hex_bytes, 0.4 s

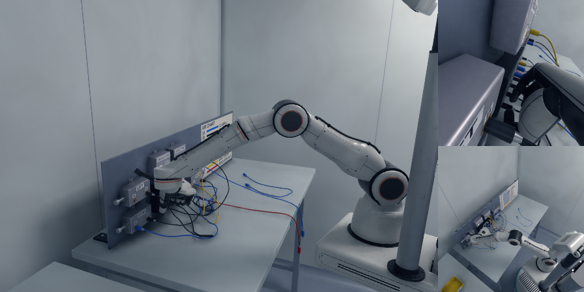R -194 572 1194, -27 92 29, 38 -17 91, 8, tips 25 45 155, 26 86 157, 9 63 92, -14 60 81, -31 58 74. Base. Camera 1471, 0 26 97, 100 -1 0

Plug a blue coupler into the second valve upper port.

7407FD709800800800E9980080C7FF7F68037F37F37F78688037F28588077F2864800800800
